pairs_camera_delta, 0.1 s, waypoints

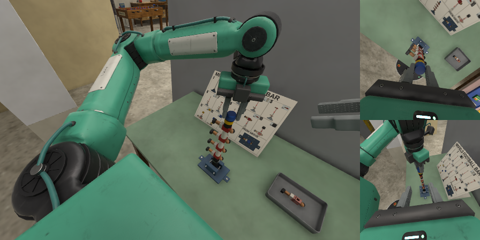R 267 -10 256, -55 2 83, 72 -48 49, 46. L 154 -16 416, 0 73 69, 96 19 -21, 29. Base. Camera 608, 0 -72 -69

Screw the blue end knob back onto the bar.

R: position x=+0 y=+0 z=+1 rotation rx=+0.2 ry=-0.6 rz=+0.0 | L: position x=-1 y=+0 z=+1 rotation rx=+0.0 ry=+35.8 rz=+33.9 grip=-5 | base forward=+0 left=+0 turn_left=+0.0
